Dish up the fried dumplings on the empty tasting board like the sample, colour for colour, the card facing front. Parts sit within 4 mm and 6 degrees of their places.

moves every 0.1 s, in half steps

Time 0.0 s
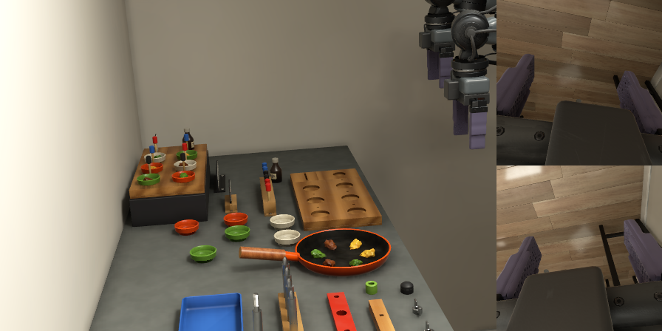C518 R612598696500600500497500600094e702553704 L604608606500600500497500600094e692552584

R500500500500500500479
R490494507500500503500 L500488490500498503500
R473488515500498507500 L498472476500496507500
R452478526499498512500 L494452458499494514500
R434468537499498517500 L494432442499492522500
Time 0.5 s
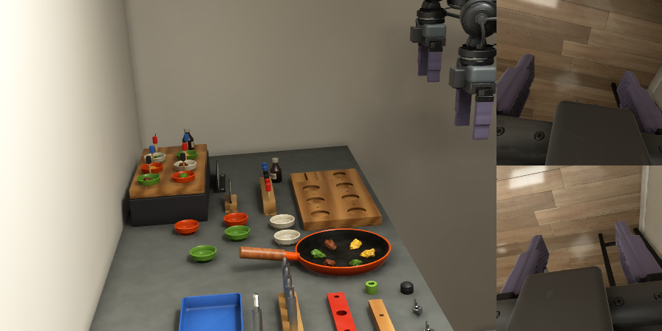C518 R604594701493600499496500600073e698553703 L604600599492600499494500600094e695552581

R423462542500496523500 L494422432499492524500
R423462542500496523500 L495418428499490524500
R435468536498498519500 L493416430496490525500
R452476526499498514500 L492416428495490526500
R473488515 L493416427496490525500
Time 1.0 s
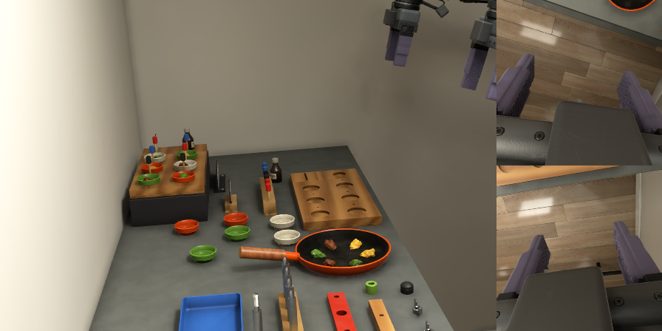C518 R587586709477597498493501600073e688551701 L602579581470595496485500599094e705552574

R490496507 L495416428496490525500
L495416428495488526500
L494414425493488525500
L493414427493490525500
L492414428493490525500
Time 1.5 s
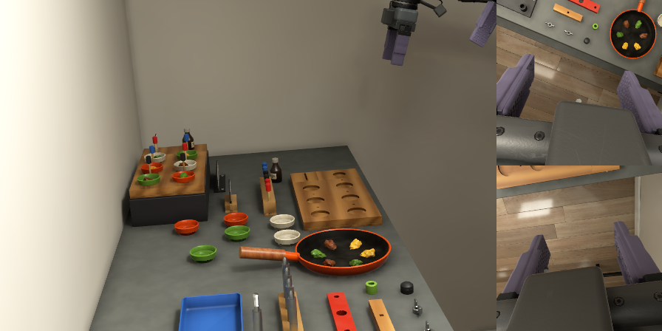C518 R586585710476597498493500600073e687551701 L601552559446583486474500597094e708552573

L495416428493490525500
L493416430492490524500
L496430442493490520500
L498448456495492514500
L499470474497496508500
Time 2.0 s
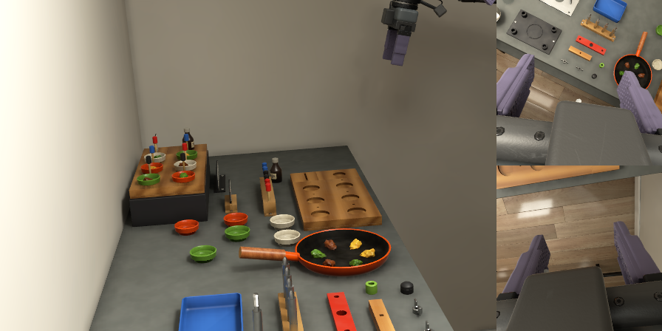C518 R586585710476597498493500600073e687551701 L600534544434572477467500594094e703553576

L498490489
L500498497499500502500
L500500500
hold
B503501501
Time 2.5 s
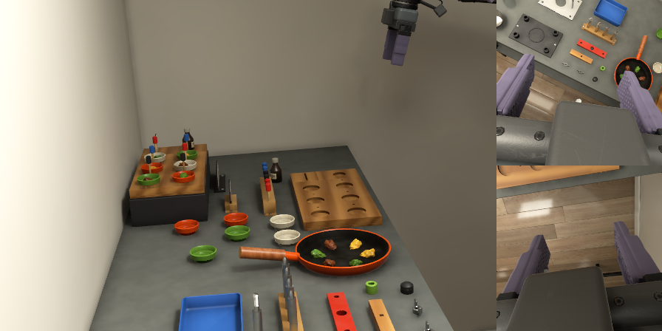C518 R586585710476597498493500600073e687551701 L600533542433571476467500594094e702553577

B511505503
B521511505
B531516507
B539520510
B546523512
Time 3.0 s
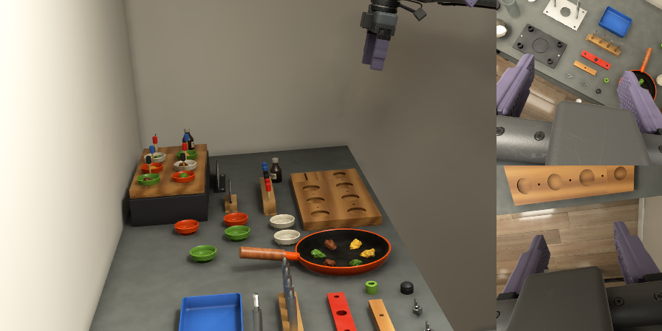C518 R569585698476597498490500600073e673551694 L587533531434571474464500593094e691553569

B552526513
B556528513
B557529514
B556528514
B553527514
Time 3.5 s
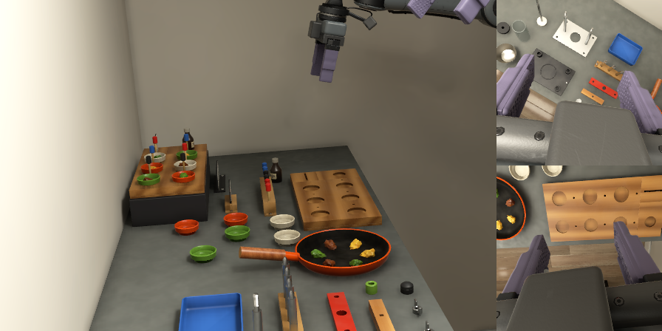C518 R535585673477597496485500599073e640551675 L563533507435571471459500591094e664553552

R502500501 B549525513
B543522511
B536518509
B527513506
B517508504
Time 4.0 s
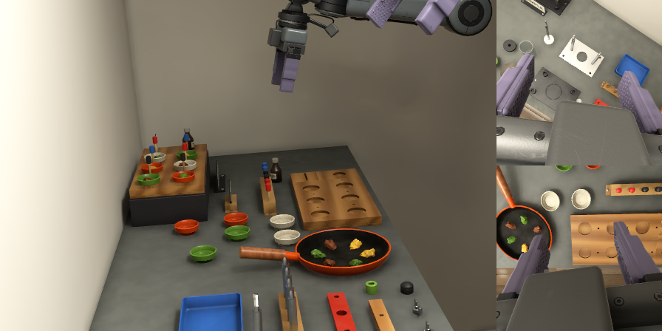C518 R514585656477597496482500598073e616551659 L547533490436571469456500590094e646553537

hold
hold
hold
hold
hold
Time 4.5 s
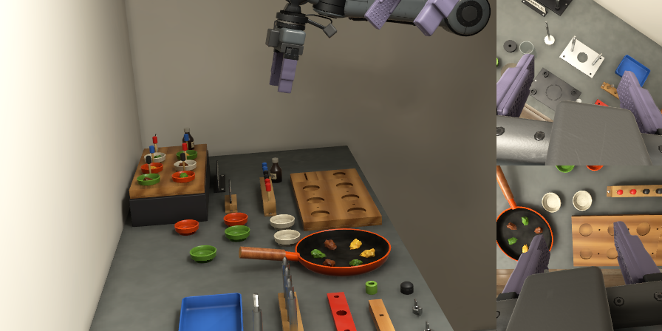C518 R514585655477597495481500598073e615551658 L547533490437571469456500590094e645553536

hold
hold
R500504500 L500504500
R500512500e500512500 L500512500e500512500
R500520500e500522500 L500520500e498522499
R500528500e500530500 L500528500e498530499
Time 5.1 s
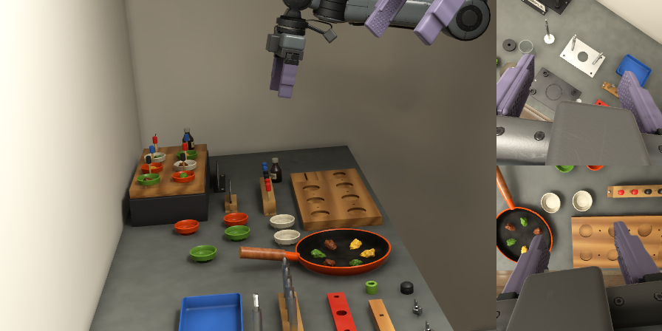C518 R514588655477597495481500598073e615554658 L547536490437571469456500590094e645555536

R500534500e500536500 L500534500e500536500
R502544501e500540500 L500544500e502540501
R500548500e502540501 L500548500e506540505
R500546500e502540501 L500546500e505540504
R500544500e500540500 L500544500e503540502
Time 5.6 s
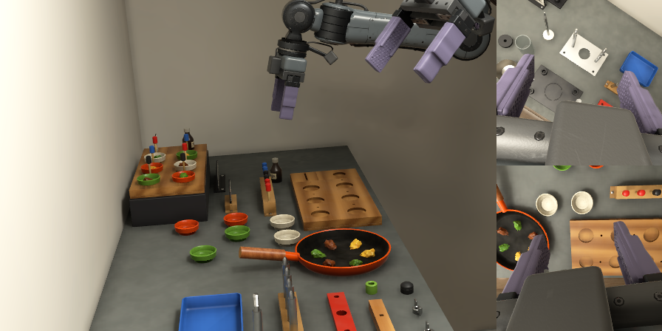C518 R514601655477597495481500598073e615564659 L547549490437571469456500590094e646566537

R500540500e500540500 L500542500e502540501
R500536500e500540500 L500538500e498540499
R500536500e500540500 L500536500e498540499
R500540500e500540500 L500540500e500540500
R500540500e500540500 L500540500e500540500
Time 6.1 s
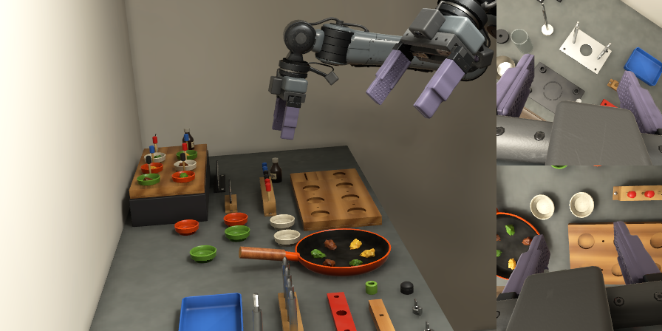C518 R514611655477597495481500598073e615576659 L547559490437571469456500590094e646577537

R500540500e500540500 L502540501e500540500
R500538500e498540499 L500538500e500540500
R500540500e500540500 L500540500e500540500
R500540500e500540500 L500540500e500540500
R500540500e500540500 L500542500e500540500
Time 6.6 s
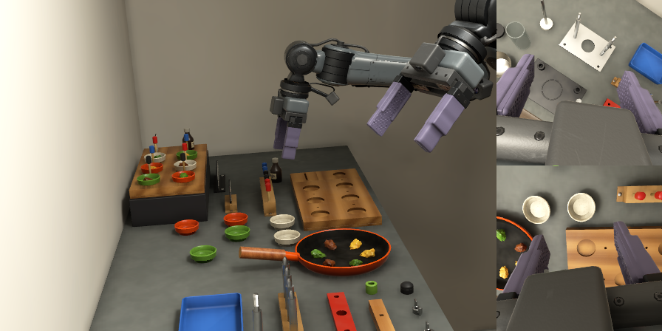C518 R514624655477597495481500598073e615587658 L547571490437571469456500590094e646588537

R500538500e500540500 L500538500e498540499
R500540500e500540500 L500540500e500540500
R500538500e500540500 L500538500e498540499
R500538500e500540500 L500538500e498540499
R500538500e500540500 L500538500e498540499
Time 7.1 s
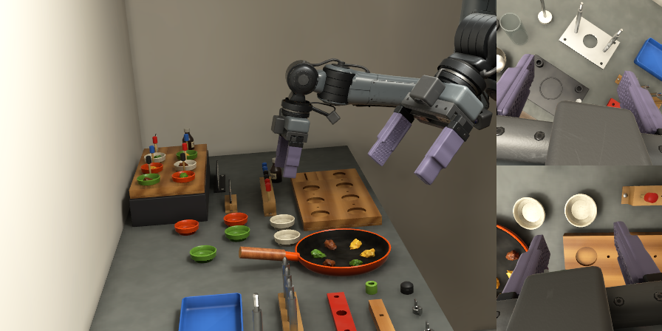C518 R514635655477597495481500598073e615598658 L547582490437571469456500590094e646600537

R500542500e500540500 L500542500e502540501
R500540500e500540500 L500540500e500540500
R500540500e500540500 L500538500e498540499
R500540500e500540500 L500540500e500540500
R500542500e500540500 L500542500e502540501
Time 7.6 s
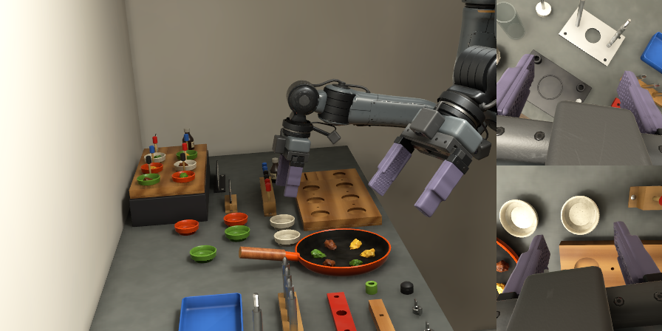C518 R514645655477597495481500598073e615610658 L547593490437571469456500590094e646611537

R500538500e500540500 L500540500e500540500
R500534500e498540499 L500534500e497540498
R500528500e497540500 L500528500e492540494
R500522500e497530500 L500520500e494530495
R500512500e498516499 L500512500e497516498
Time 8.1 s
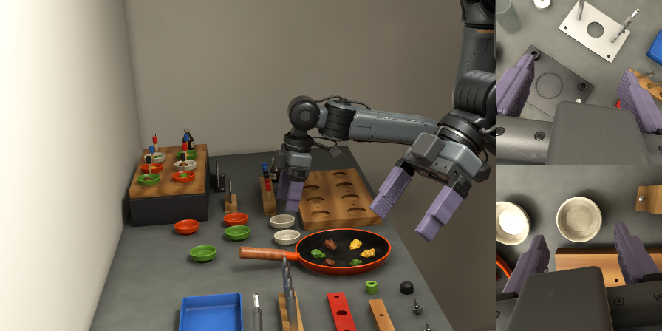C518 R514654655477597495481500598073e615620658 L547602490437571469456500590094e645621536

hold
hold
R501506498500514500500
R504510498500526500500
R504508501500518500500
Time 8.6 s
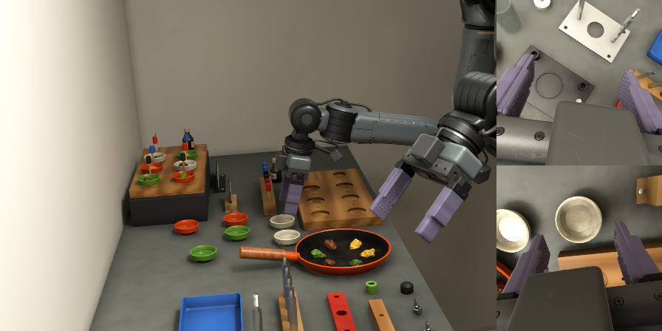C518 R514655655476597498491500600073e616621661 L547602490437571469456500590094e645622536

hold
R498500499
hold
R497502500
R483516499
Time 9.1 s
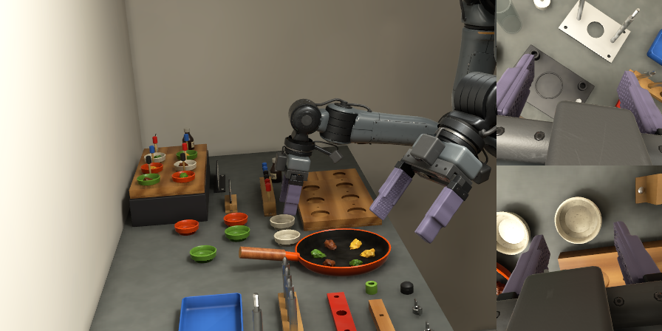C518 R514656655476597498494500600073e616621661 L547602490437571469456500590094e645622536

R470530497
R475534496
R491532498502500501479
R502522501
R502510501
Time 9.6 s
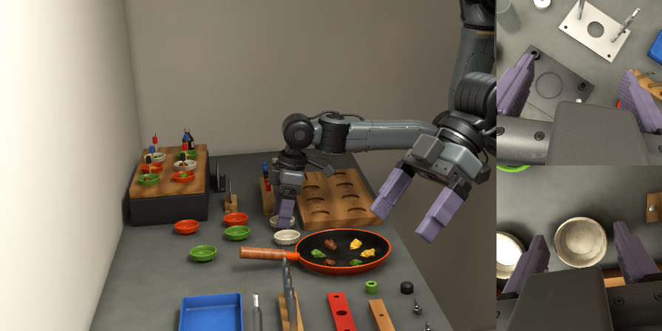C518 R510664655476597499494500600073e612620661 L547602490437571469456500590094e645622536

hold
hold
hold
hold
hold
R502482507500502500500
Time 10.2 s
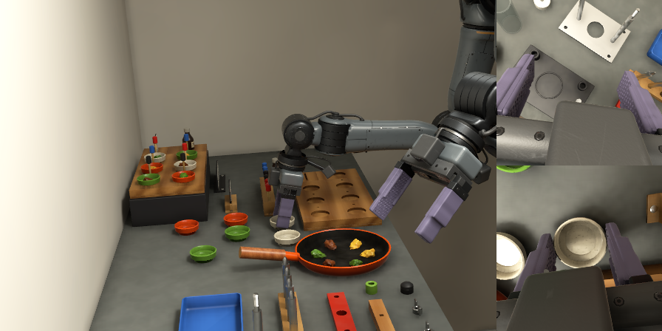C518 R509664655476597499494500600057e613620661 L547602490437571469456500590094e645622536

R506462515500504500500
R516456535500506500500
R523460555500508500500
R531472571498508499500
R535484582500508500500
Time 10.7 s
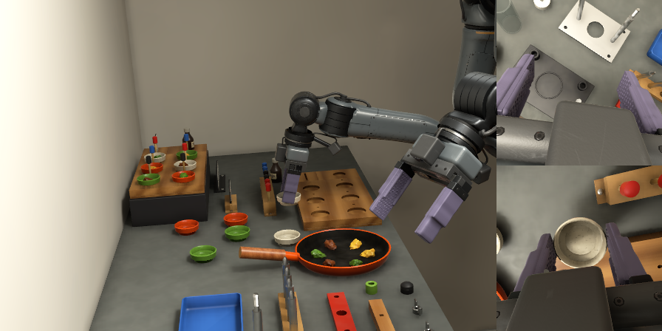C518 R515653669476597500501500600057e616621662 L547602490437571469456500590094e645622536

R537494586500510500500
R537500586501510498500
R537502586500508500500
R537502586500508500500
R537504581501510498500
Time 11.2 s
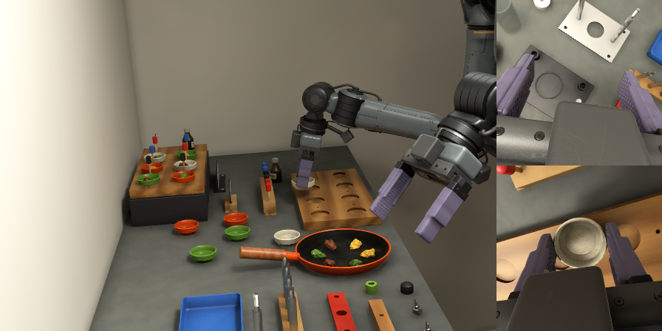C518 R525653691476597501508501600057e621621659 L547602490437571469456500590094e645622536

R531504574503510500500
R523510555502506501500
R515516534500504500500
R506512515
R501504506
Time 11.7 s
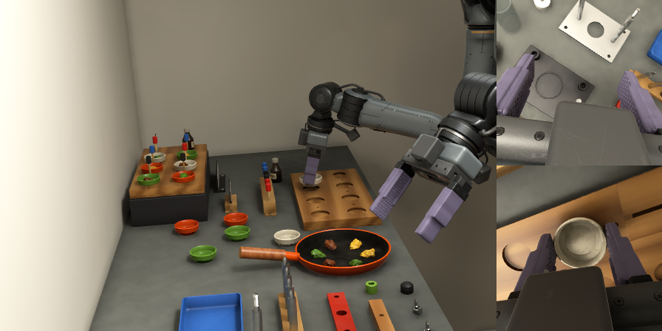C518 R530656704476597503514500599057e621621659 L547602490437571469456500590094e645622536

R499502502
hold
hold
hold
R500506500
R502512501
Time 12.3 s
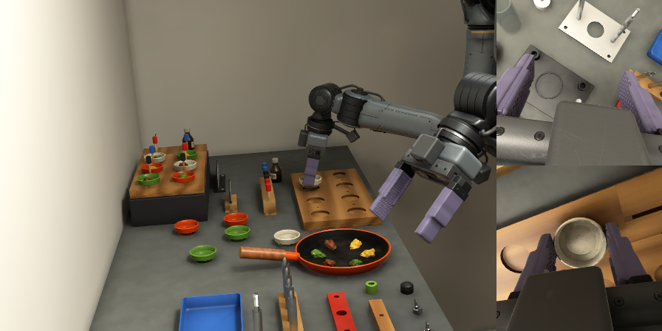C518 R530657704476597503514500599057e621621659 L547602490437571469456500590094e645622536

R503516500
R501514498
R500510500
R499506502500500500510
hold
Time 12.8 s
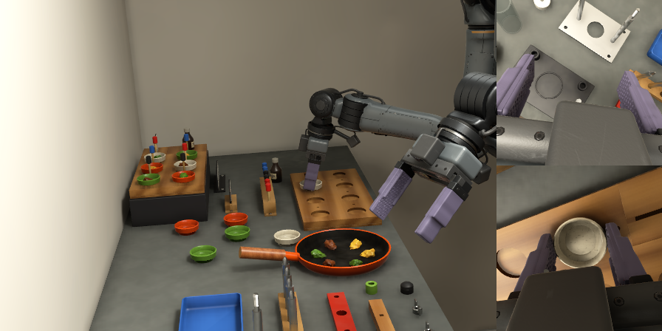C518 R530660704476597503514500599057e621621658 L547602490437571469456500590094e645622536

hold
hold
hold
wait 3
R500484500
R498468496
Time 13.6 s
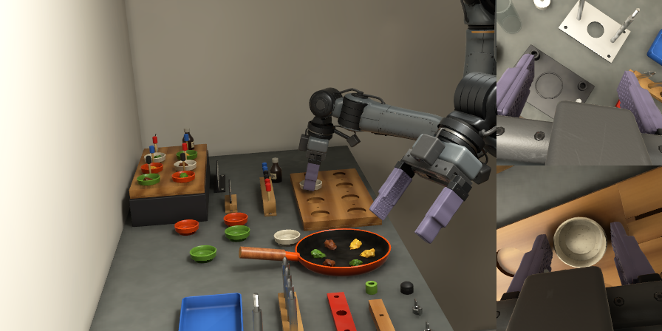C518 R531659704476597503514500599067e621621659 L547602490437571469456500590094e645622536

R487456487
R474452478500498500506
R452456458500496500500
R432466438500494500500
R423476429500494500500
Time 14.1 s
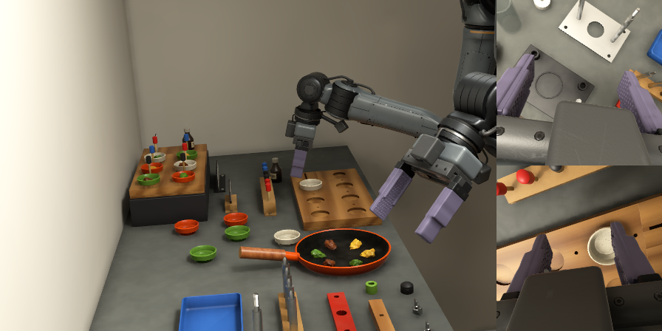C518 R520647695476597503511500599072e615621663 L547602490437571469456500590094e645622536

R422482428500494500500
R422484428500494500500
R422486428499494502500
R420494427499494502500
R423506426500494500500
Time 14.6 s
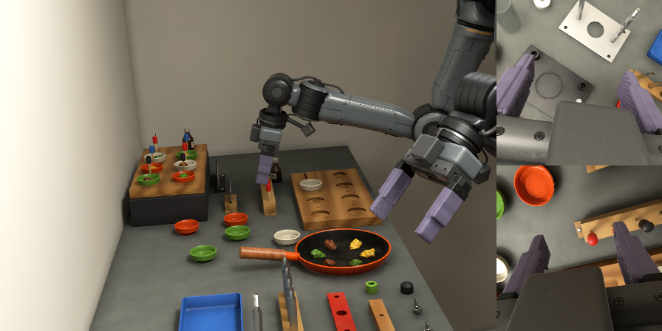C518 R498644674476597502505500600073e598616665 L547602490437571469456500590094e645622536

R435526440499494502500
R451544455499494502500
R473552472
R490548487500498500500
R498528496
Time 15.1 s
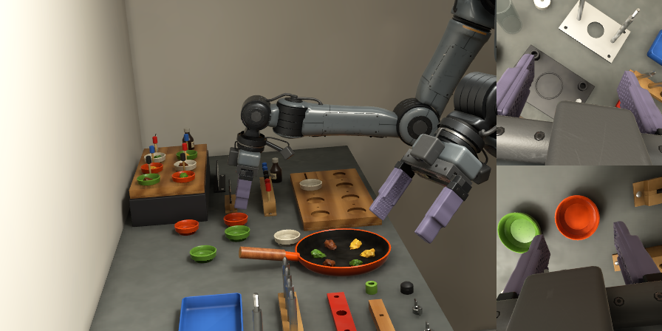C518 R487654663476597501501499600073e590612663 L547602490437571469456500590094e645622536

R498508499499498502500
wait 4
R502500501
hold
hold
hold
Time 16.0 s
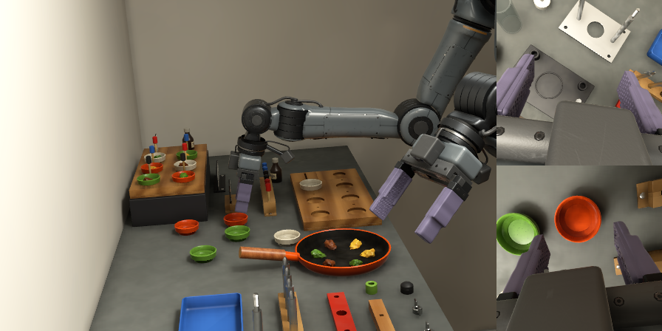C518 R487655663476597500501500600073e590612662 L547602490437571469456500590094e645622536

R482516501
R467532500
R474534501
R493532500500500500479
R503522500
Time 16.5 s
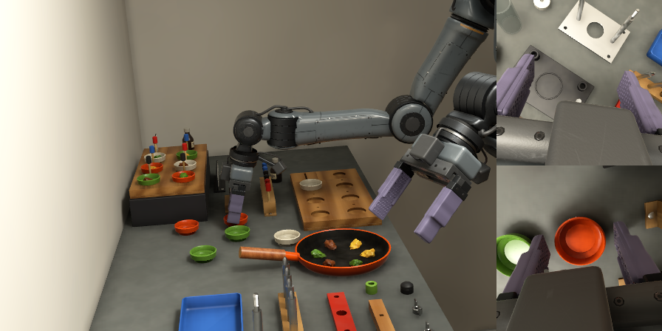C518 R482663663476597500501500600073e586610662 L547602490437571469456500590094e645622536

R501510498
hold
hold
hold
R512482501
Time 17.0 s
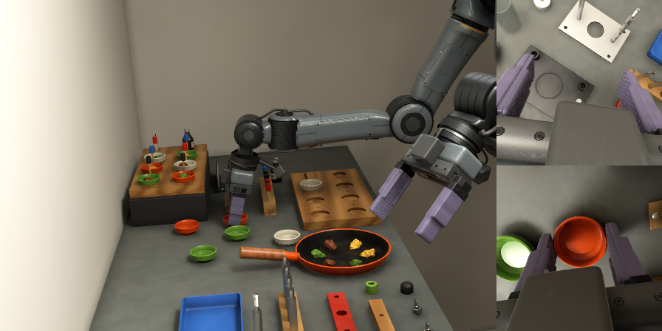C518 R482664663476597500501500600057e586610662 L547602490437571469456500590094e645622536

R526464499
R552466497500498500500
R578472494
R593484493
R599492492500498500500
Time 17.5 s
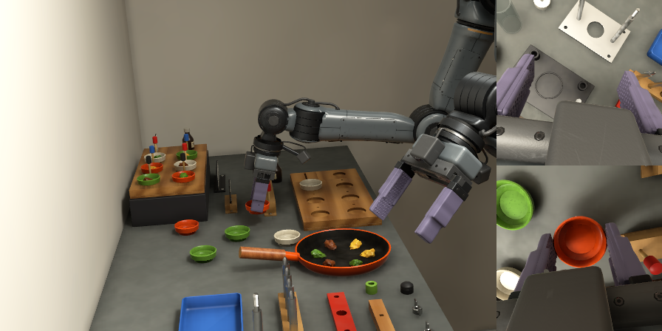C518 R499656662475597500500500600057e602617662 L547602490437571469456500590094e645622536

R599494492
R600496494500498497500
R599498492500498497500
R599498492500498500500
R599498492500498500500
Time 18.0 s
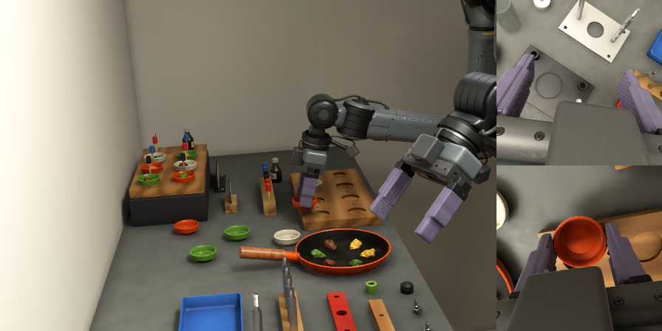C518 R527654660475597499498500600057e628622663 L547602490437571469456500590094e645622536

R599498492500496500500
R593498493
R586500496
R565508497500498497500
R541514496
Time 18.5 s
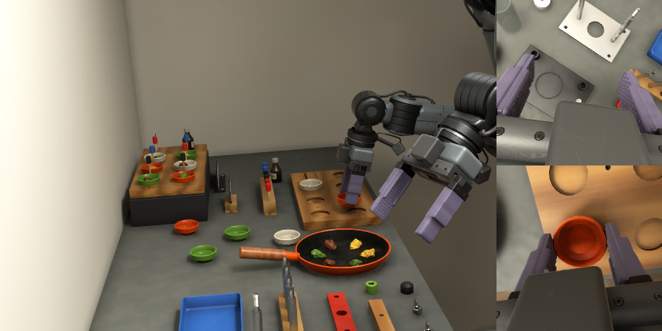C518 R550654659475597499496500600057e653619664 L547602490437571469456500590094e645622536

R518512496
hold
R499502502
hold
hold
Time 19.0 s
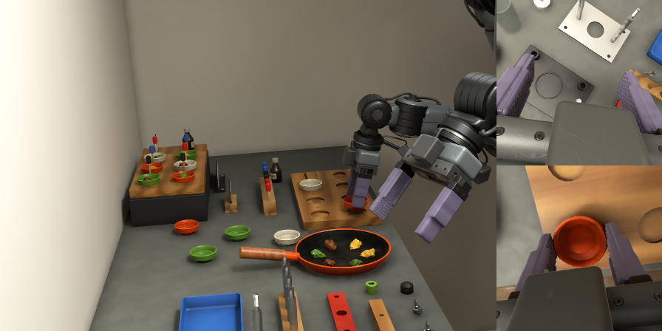C518 R553656659476597499495500600057e656618664 L547602490437571469456500590094e645622536

hold
R503506500
R503510500
R503512500
R500512500
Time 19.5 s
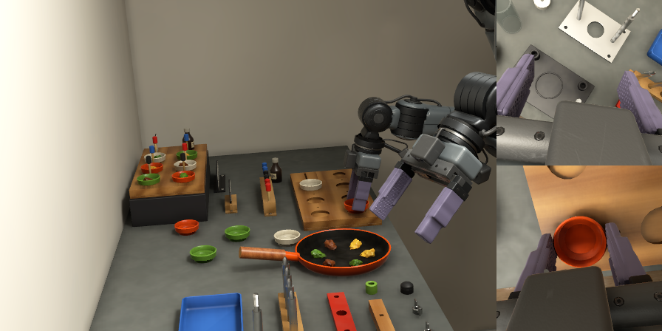C518 R554659659476597499495500600057e656618664 L547602490437571469456500590094e645622536

R500510500
R500506500500500500511
hold
hold
hold
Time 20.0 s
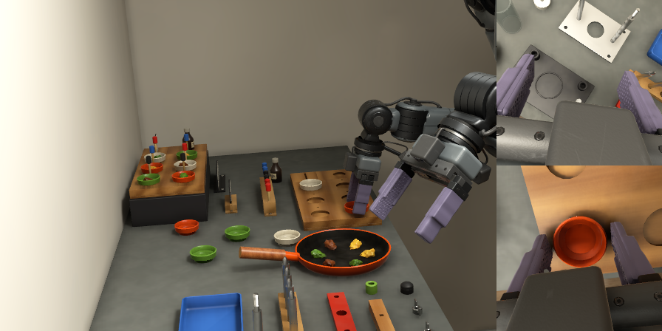C518 R554660659476597499495500600068e657618664 L547602490437571469456500590094e645622536

hold
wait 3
R500486500
R498470499
R486470492
R472478481500502500506
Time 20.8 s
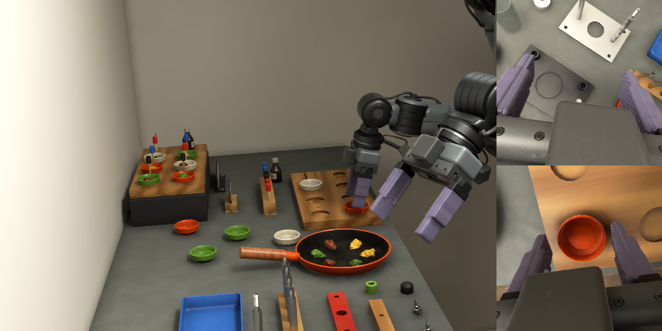C518 R553655658476597499495500600068e655618665 L547602490437571469456500590094e645622536

R453488466
R436494456500502500500
R428496450
R424498447500504500500
R426498446
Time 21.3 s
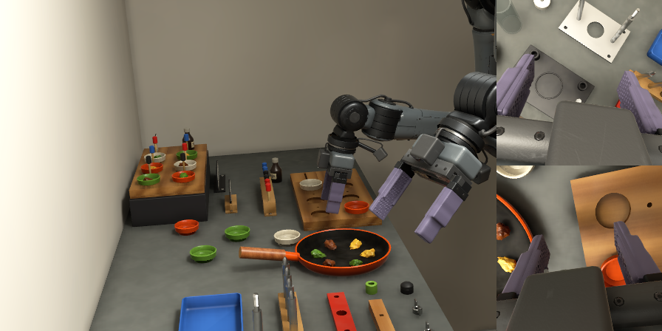C518 R538653647476597500497500600074e633622669 L547602490437571469456500590094e645622536

R426498446499502502500
R429500448499502502500
R437502454500504500500
R453508466
R470514480
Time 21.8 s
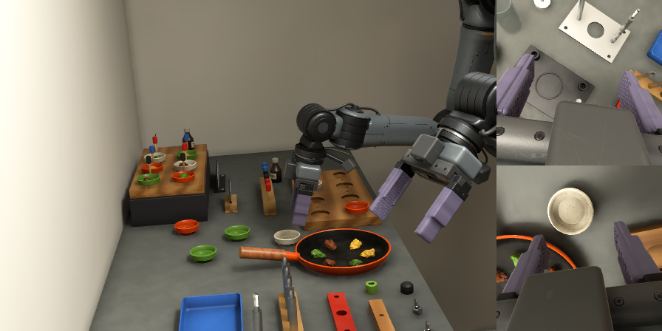C518 R517654633476597501501500600074e613620665 L547602490437571468456500590094e645622536

R489512492
R497504498499500502500
R500500500
hold
R497502500
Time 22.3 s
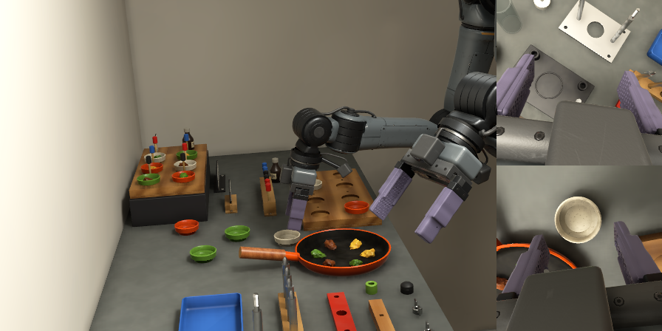C518 R516655631476597500501500600074e612620664 L547602490437571469456500590094e645622536

R483516499
R470530500
R478534499
R493532500500500500479
R502522501
